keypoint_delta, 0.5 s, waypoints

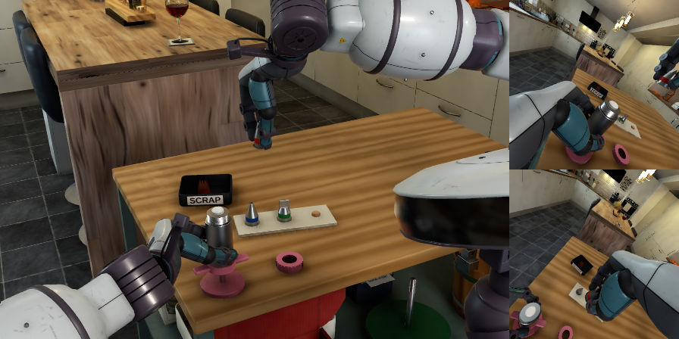R 1 390 942, 0 100 0, -32 0 95, 18, tips 21 36 153, 30 76 155, 6 74 154. L -81 563 852, 70 47 54, 61 0 -79, 39, tips 21 -26 153, 30 -85 155, 6 -85 154. Camera 647, -1 44 90, 100 3 0

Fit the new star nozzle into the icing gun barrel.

R438535426496499514502500485t500510498i500493498m500497499 L500500500490500512509500488t503468491i499521494m500511497
